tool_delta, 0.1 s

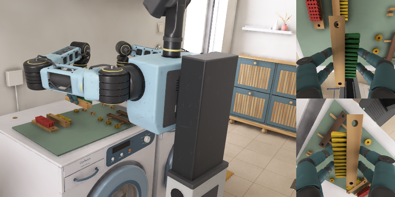R -106 419 1363, -1 100 -1, 1 -1 -100, 44, tips 19 -29 130, 19 31 131, -19 30 131, -19 -29 131. L -279 416 1233, 0 100 0, 66 0 75, 44, tips 18 29 130, 19 -30 131, -19 -30 131, -19 29 131. Base. Camera 1420, 2 30 95, 100 -6 0

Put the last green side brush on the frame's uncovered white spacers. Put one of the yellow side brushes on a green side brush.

R544455500500501478485t500520494i500467488m500468488r500532488 L463548500500499501485t500480494i500533488m500533488r500468488 B500500500
